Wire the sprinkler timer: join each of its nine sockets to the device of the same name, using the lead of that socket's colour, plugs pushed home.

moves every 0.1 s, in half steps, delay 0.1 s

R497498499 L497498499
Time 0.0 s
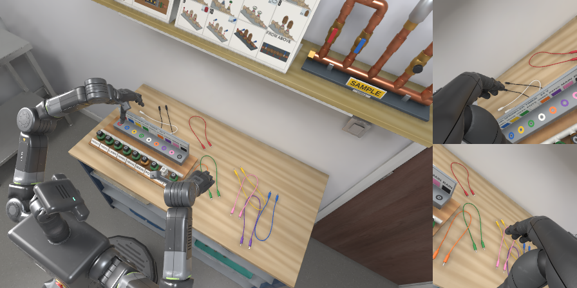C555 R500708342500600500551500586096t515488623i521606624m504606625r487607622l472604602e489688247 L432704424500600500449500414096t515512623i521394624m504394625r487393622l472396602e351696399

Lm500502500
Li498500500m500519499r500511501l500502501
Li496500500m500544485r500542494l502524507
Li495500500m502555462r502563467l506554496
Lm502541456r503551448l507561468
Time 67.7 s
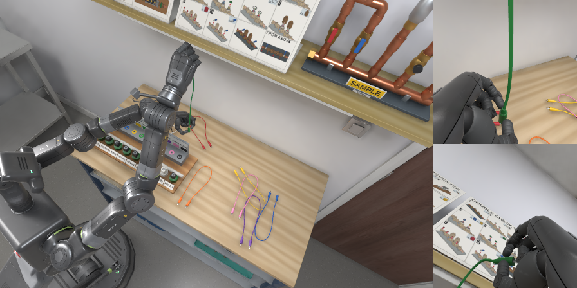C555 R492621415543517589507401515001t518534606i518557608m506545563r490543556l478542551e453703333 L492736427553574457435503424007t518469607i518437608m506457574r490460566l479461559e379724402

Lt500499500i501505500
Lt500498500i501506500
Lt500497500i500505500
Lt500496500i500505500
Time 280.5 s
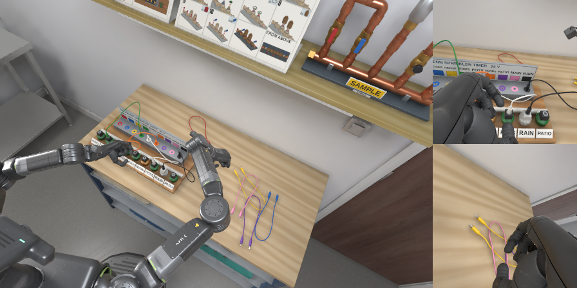C555 R531754392515596476591496541007t517531607i518563608m506543575r490541566l479539560e518697316 L432736387566573484477500403014t517474607i517433608m506456574r491460566l479461559e319725354

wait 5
R497494497
hold
R497496499
hold
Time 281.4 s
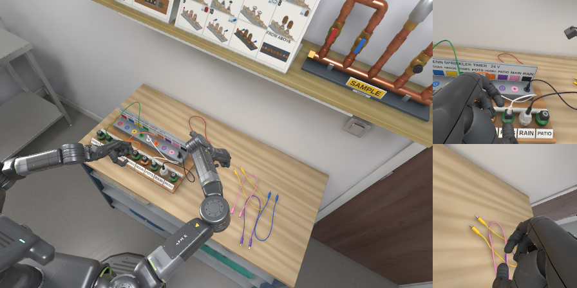C555 R530754392515596476591496541007t517531607i518563608m506543575r490541566l479539560e518697316 L432736387566573484477500403014t517474607i517433608m506456574r491460566l479461559e319725354

hold
B501500501
B508499506
B520499516
B533498527
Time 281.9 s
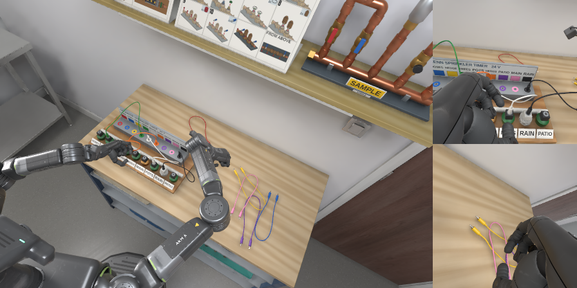C555 R530754394515596477591496541007t517531607i518563608m506543575r490541566l479539560e518697318 L431735387567573485477500403014t517474607i517433608m506456574r491460566l479461559e319725354

B542498535
B547498538
B546498537
B540498532
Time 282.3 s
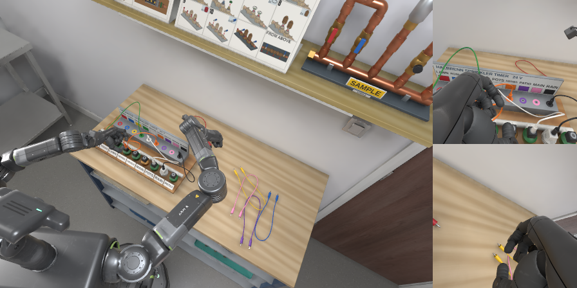C555 R520754423517596478587496550007t517531607i518563608m506543575r490541566l479539560e515697346 L423736407568573491487500401014t517474607i517433608m506456574r491460566l479461559e314725362

B528498524
B513499512
hold
hold
